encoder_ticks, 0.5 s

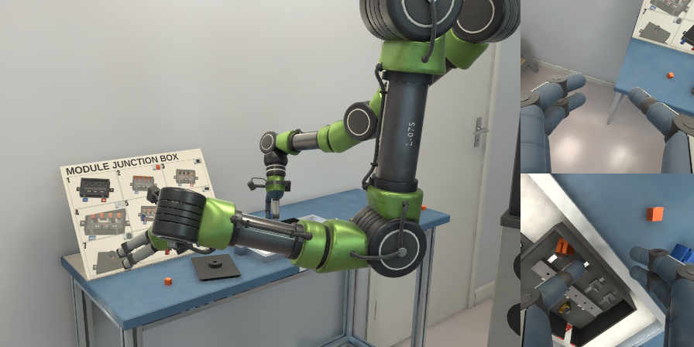R joints 7 42 36 22 -100 40, 666 -263 901, 14 -9 -99, 65 -74 15, 48, tips 0 -33 146, 12 32 146, -12 32 147. L joints 47 -4 111 66 -102 38, 501 404 1053, 82 -2 -58, -3 -100 0, 45, tips 0 32 146, 12 -31 147, -12 -31 147. Torso joints 756. Base. Camera -227 1016 1434, 58 -78 -24, -80 -59 0
2129,2521,2462,2298,909,2502,48,0,-33,146,12,32,146,-12,32,147,2588,2004,3306,2799,893,2476,45,0,32,146,12,-31,147,-12,-31,147,756,0,0,2048

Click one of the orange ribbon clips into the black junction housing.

2125,2506,2523,2303,867,2524,48,0,-33,146,12,31,146,-12,32,147,2588,2004,3306,2799,893,2476,46,0,32,145,12,-32,147,-12,-32,147,755,0,0,2048
